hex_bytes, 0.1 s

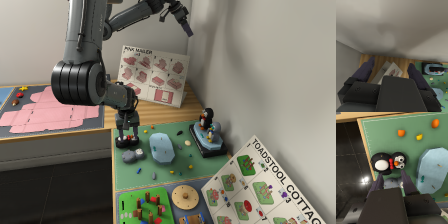R -144 666 715, 0 100 0, 95 0 31, 50. L 122 334 1203, 55 83 9, 15 0 -99, 94. Base. Camera 1514, 3 59 81, 100 -5 0

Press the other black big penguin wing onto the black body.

81A9627FC7FE80275870C800800800800800800000800800800
